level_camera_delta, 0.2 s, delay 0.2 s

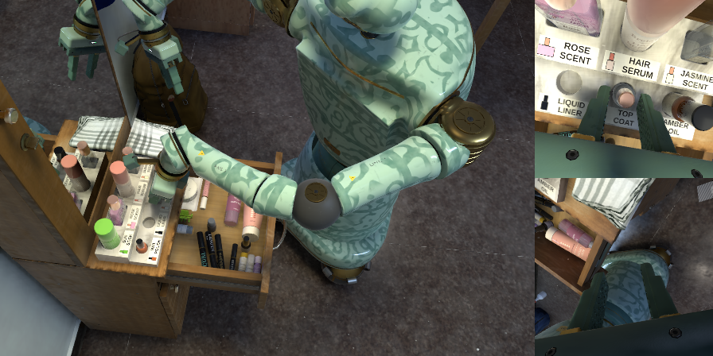R -166 877 789, 26 91 -31, -54 41 73, 36. L -186 947 521, -36 93 3, 10 1 100, 30. Base. Camera 1133, 7 85 52, 100 -8 0

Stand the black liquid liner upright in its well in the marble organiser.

R500500500 L513484498500500500500 B500500500
